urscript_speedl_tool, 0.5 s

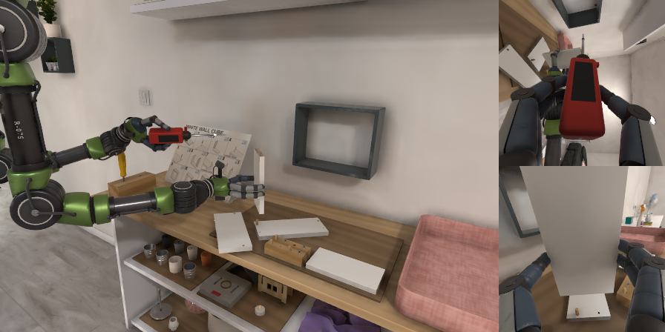R 27 352 921, 99 -2 14, 14 -1 -99, 93, tips 0 -54 145, 12 56 146, -12 56 147. L -270 218 1009, 96 10 -26, 3 -97 -26, 35, tips 0 26 145, 12 -26 145, -12 -26 146. Base. Camera 1314, 0 30 95, 100 -1 0

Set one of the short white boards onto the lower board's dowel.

speedl(in_tool([-0.001, 0.002, 0.002, 0.00, 0.00, 0.00]), a=5) # right
rq_move(97) # right
set_thumb([0.000, 0.000, 0.000]) # right
set_index([0.000, -0.002, 0.000]) # right
set_middle([0.000, 0.002, 0.000]) # right
speedl(in_tool([-0.001, 0.000, 0.003, 0.00, 0.00, 0.00]), a=5) # left
rq_move(214) # left
set_thumb([0.000, 0.000, 0.000]) # left
set_index([0.000, 0.000, 0.000]) # left
set_middle([0.000, 0.000, 0.000]) # left
set_base([0.000, -0.002, 0.000])
